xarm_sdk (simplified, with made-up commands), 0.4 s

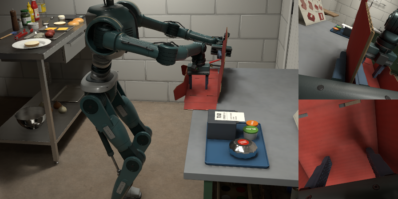R 475 -36 15, 1 0 -100, -100 1 -1, 69. L 594 109 132, 5 -100 -6, -99 -5 14, 10. Base. Camera 532 -1845 757, -16 90 -41, 99 16 -4
right.set_servo_cartesian([474.8, -35.9, 15.1, -179.4, 0.1, -90.8])
right.set_gripper_position(536)
left.set_servo_cartesian([593.6, 109.0, 132.3, 112.4, -81.3, -19.6])
left.set_gripper_position(78)
base.move(0.0, 0.0, 0.0)

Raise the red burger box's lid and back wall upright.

right.set_servo_cartesian([474.3, -35.8, 10.2, -179.8, 0.2, -90.4])
right.set_gripper_position(538)
left.set_servo_cartesian([576.1, 108.0, 131.5, 176.6, -86.9, -87.3])
left.set_gripper_position(0)
base.move(0.1, -0.1, 0.0)
